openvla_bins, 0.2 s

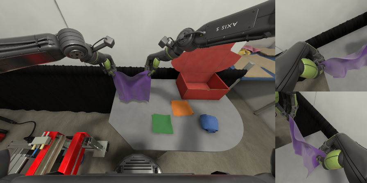R 59 -96 493, -28 77 57, -54 -62 57, 0, tips 16 44 123, 21 56 126, 4 49 125, -13 47 122, -28 49 109. L -125 -95 481, 26 64 72, 0 74 -67, 0, tips 14 -45 122, 22 -55 125, 4 -57 124, -13 -52 122, -28 -54 109. Base. Head 0 48. Camera 1360, 0 -67 -74

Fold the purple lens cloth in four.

128 128 128 128 128 128 0 128 128 128 128 128 128 128 128 128 128 128 128 128 128 128 128 128 128 128 128 128 0 128 128 128 128 128 128 128 128 128 128 128 128 128 128 128 128 128 128 128 128
